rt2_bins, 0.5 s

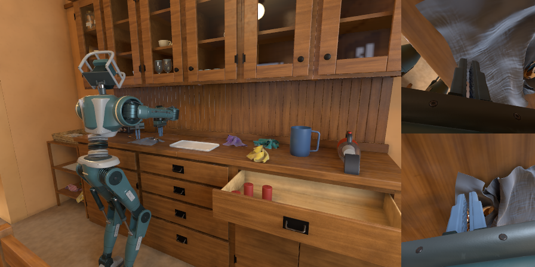R 491 -13 244, 0 0 -100, -100 -8 0, 6. L 366 119 233, 0 0 -100, 79 -62 0, 6. Base. Camera -770 -1289 599, 80 56 -20, 57 -82 -3

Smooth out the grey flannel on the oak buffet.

0 131 128 127 127 127 122 237 123 125 127 127 129 122 236 128 128 128
